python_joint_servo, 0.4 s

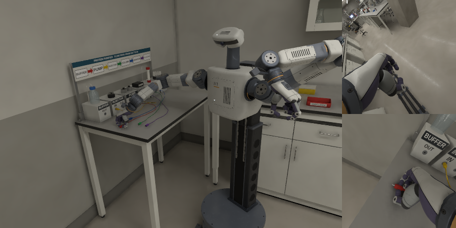R joints 47 78 -59 104 -140 72 -74, 535 -517 917, 23 10 -97, 38 -92 0, 5, tips 17 32 106, 18 61 108, 6 44 74, -10 40 66, -22 39 59. L joints 27 129 -3 134 -79 100 -58, 303 439 1193, 9 -1 -100, 0 -100 1, 13, tips 17 -27 107, 18 -67 108, 7 -44 74, -10 -40 66, -21 -39 60. Torso joints 703. Base. Camera 1082 827 1546, -54 -76 -37, -80 60 -6
right.servo_j([0.824, 1.368, -1.025, 1.810, -2.438, 1.263, -1.298])
right.gripper.move(0.005)
right.move_thumb(0.017, 0.032, 0.106)
right.move_index(0.018, 0.061, 0.108)
right.move_middle(0.006, 0.044, 0.074)
right.move_ring(-0.010, 0.040, 0.066)
right.move_little(-0.022, 0.039, 0.059)
left.servo_j([0.470, 2.258, -0.055, 2.344, -1.387, 1.743, -1.018])
left.gripper.move(0.013)
left.move_thumb(0.017, -0.027, 0.107)
left.move_index(0.018, -0.067, 0.108)
left.move_middle(0.007, -0.044, 0.074)
left.move_ring(-0.010, -0.040, 0.066)
left.move_little(-0.021, -0.039, 0.060)
torso.move(0.703)
base.move(0.000, 0.000, 0.000)

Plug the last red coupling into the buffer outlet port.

right.gripper.move(0.000)
right.move_thumb(0.018, 0.043, 0.101)
right.move_index(0.020, 0.049, 0.102)
right.move_middle(0.006, 0.044, 0.072)
right.move_ring(-0.010, 0.041, 0.065)
right.move_little(-0.021, 0.040, 0.058)
left.gripper.move(0.014)
left.move_thumb(0.017, -0.026, 0.107)
